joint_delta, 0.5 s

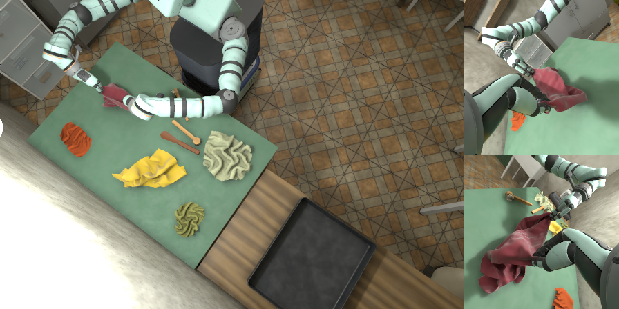R joints 101 54 -39 78 139 -101 -11, 650 -107 108, 4 9 -99, 2 100 9, 0, tips 13 31 105, 18 42 105, 4 39 105. L joints 114 60 -62 82 145 -83 -16, 632 69 121, 3 -10 -99, -3 99 -10, 0, tips 10 -33 105, 18 -40 105, 4 -42 105. Torso joints 39. Base. Camera 797 667 1245, -20 -15 -97, -57 82 -1

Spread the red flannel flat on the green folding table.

R493563533529554484504500t505535480i497476486m501488492 L519474510478494508506500t507465480i497522487m500513493
